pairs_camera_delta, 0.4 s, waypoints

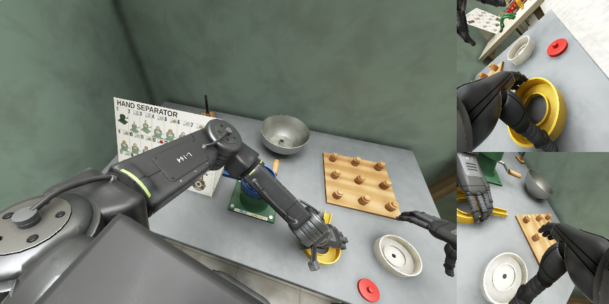R 497 238 476, 0 64 77, -28 -74 61, 81, tips 13 -28 92, 18 106 93, 4 107 94, -11 107 91, -25 102 73. L 288 297 572, 0 63 77, -100 2 -2, 81, tips 13 23 97, 17 -101 97, 3 -102 98, -10 -101 96, -24 -97 79. Base. Head 28 50. Camera 1416, 0 -64 -77

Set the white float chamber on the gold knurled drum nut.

R: position x=+8 y=+47 z=+49 rotation rx=+0.1 ry=+11.0 rz=+13.0 thumb thumb_x=+0 thumb_y=+0 thumb_z=+0 index index_x=+0 index_y=+0 index_z=+0 middle middle_x=+0 middle_y=+0 middle_z=+0 ring ring_x=+0 ring_y=-1 ring_z=+1 little little_x=-1 little_y=+0 little_z=+0 | L: position x=+0 y=+1 z=+0 rotation rx=+0.0 ry=-0.1 rz=+0.0 thumb thumb_x=+0 thumb_y=-5 thumb_z=+2 index index_x=+0 index_y=+3 index_z=+2 middle middle_x=+0 middle_y=+1 middle_z=+0 ring ring_x=+0 ring_y=+3 ring_z=+2 little little_x=+0 little_y=+2 little_z=+2 | base forward=+0 left=+0 turn_left=+0.0
